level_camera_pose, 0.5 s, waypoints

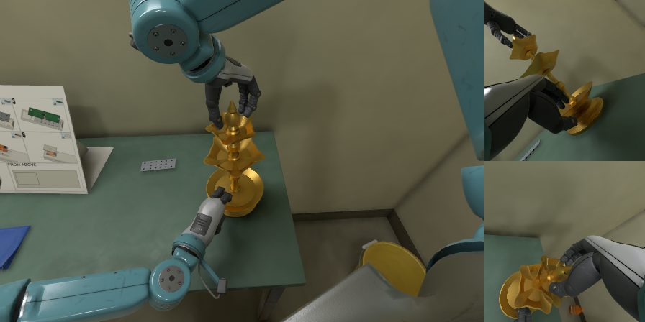R -19 279 364, 0 100 1, 72 -1 69, 48, tips 15 15 124, 21 79 125, 4 78 126. L -45 512 291, 22 74 63, -24 67 -70, 31, tips 15 -23 124, 21 -71 125, 4 -68 125. Base. Head -28 49. Camera 572, 0 75 66, 100 0 0
R495570341500600501572499569048t500500500i500500500m500500500 L489628323522574563476567430031t500500500i500500500m500500500 B500500500 E500500

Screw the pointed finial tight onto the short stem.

R495563341t500499500i500500501m500499500 Lt500499499i500501501m500499500
